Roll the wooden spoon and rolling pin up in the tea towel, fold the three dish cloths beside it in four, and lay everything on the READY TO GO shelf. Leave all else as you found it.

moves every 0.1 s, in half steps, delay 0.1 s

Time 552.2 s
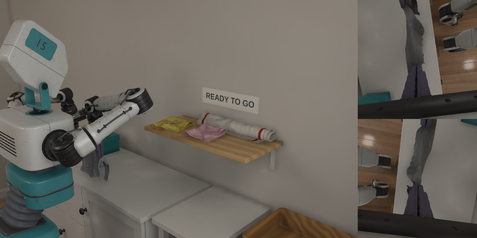C517 R406664652499598521571486569002e461583588 L376664681520598498429514431002e294613709

R501528503504500498500 L501528505503500499500
R505534507 L505534507504500498500
R509538512501500498500 L508538514
R515538518 L514540520
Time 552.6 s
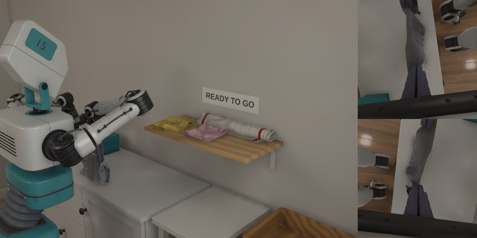C517 R407670653500597523571484569002e461585590 L377670683521598500429515432002e293615709

R521538524 L520538525e507508504
R526536531 L524536530e511506504
R528534532 L527534534
R528534532 L525536533
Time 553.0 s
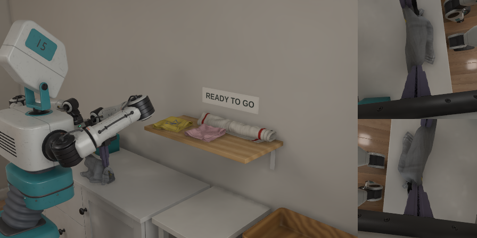C517 R411679658500597523571484568002e462590592 L381679688521598499429515432002e295617709

R526536531 L525534533
R524536530 L524536530
R524534530500500500500 L524534530
R524532530499500502500 L524534530500498500500
